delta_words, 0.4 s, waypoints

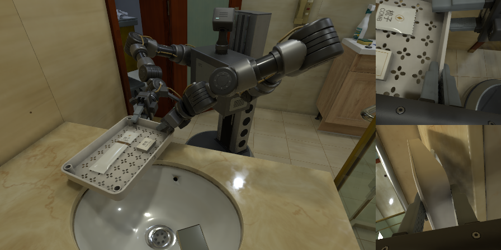R -192 415 609, -26 24 -94, 7 97 23, 36. L -95 405 577, -64 70 30, 42 -1 91, 4. Camera 467, 0 57 82, 100 0 0

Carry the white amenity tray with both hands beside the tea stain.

R left 127 up 1 away 8 tipaway 3 cw 8 tipright 1 close 10 L left 132 up 3 near 6 tipaway 3 cw 8 tipright 2 close 3
